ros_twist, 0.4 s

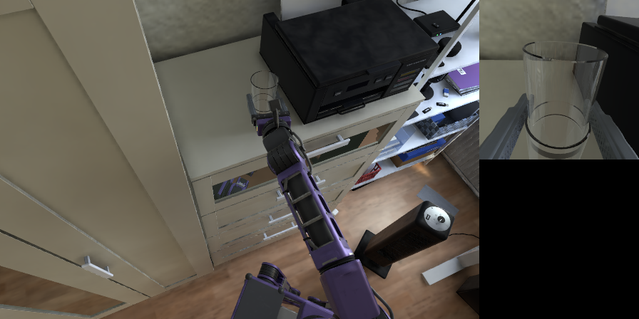R 421 -468 1338, 51 -82 -27, -85 -53 1, 64. Camera 272 78 1981, 18 -46 -87, -92 -39 2

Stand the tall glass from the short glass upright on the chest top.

twist: {linear: {x: 0.000, y: 0.001, z: 0.000}, angular: {x: -0.23, y: -0.16, z: 0.01}}
gripper: {position: 0.055}
